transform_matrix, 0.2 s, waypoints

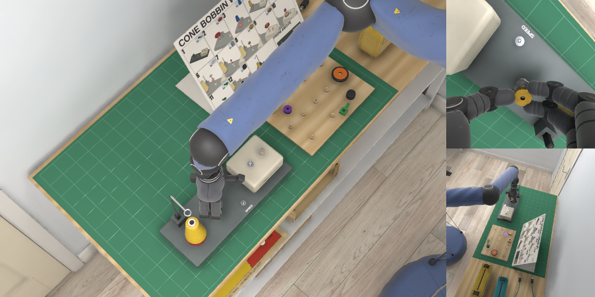R 867 23 911, 1 0 -100, -21 98 0, 12, tips 0 -18 158, 15 17 160, -15 15 160. Base. Camera 603 507 2366, 18 -39 -90, -95 -30 -6
matrix: -0.978 -0.207 0.007 0.867 -0.207 0.978 0.000 0.023 -0.007 -0.002 -1.000 0.911; gripper: 0.012; thumb: 0.000 -0.018 0.158; index: 0.015 0.017 0.160; middle: -0.015 0.015 0.160
base: 0.000 0.000 0.000

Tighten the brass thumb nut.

matrix: -0.973 0.229 0.010 0.866 0.229 0.973 -0.005 0.024 -0.011 -0.002 -1.000 0.912; gripper: 0.000; thumb: 0.000 -0.011 0.154; index: 0.015 0.013 0.157; middle: -0.015 0.009 0.157
